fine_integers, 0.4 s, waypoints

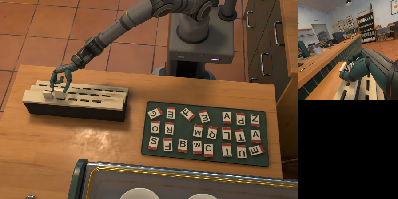R 475 -505 167, 90 -5 -42, 0 -99 12, 18, tips 12 18 104, 13 59 105, 5 37 53. Base. Camera 1171 -79 1334, -51 -6 -86, -10 99 -1
47470,-50457,16741,25645,990,16234,1791,1248,1792,10443,1284,5940,10498,537,3745,5270,0,0,0

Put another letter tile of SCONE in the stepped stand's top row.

47402,-50315,16273,25557,1139,16070,314,1347,3028,10212,1423,4775,10209,538,3747,5261,6,7,1
